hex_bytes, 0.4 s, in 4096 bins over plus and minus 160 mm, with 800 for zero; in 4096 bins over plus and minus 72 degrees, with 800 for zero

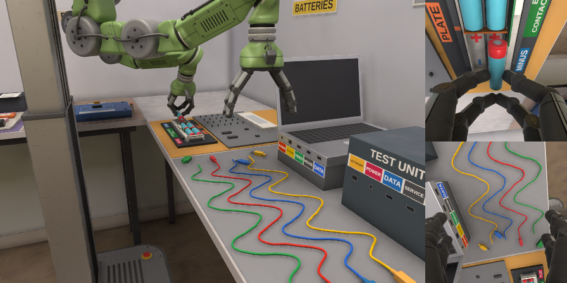R 105 171 720, 0 100 0, -99 0 -12, 126, tips 18 -74 147, 18 74 147, -18 74 147, -18 -74 147. L -140 296 1243, -24 88 40, -94 -11 -33, 13, tips 18 14 146, 18 -15 146, -18 -5 146, -18 5 146. Base. Camera 356, 0 33 95, 100 1 0

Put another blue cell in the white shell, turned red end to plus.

80080080080080080000080080080080080080080080080080080080080680881D8048157F6FFF800800800800800800800800800800800800800800800
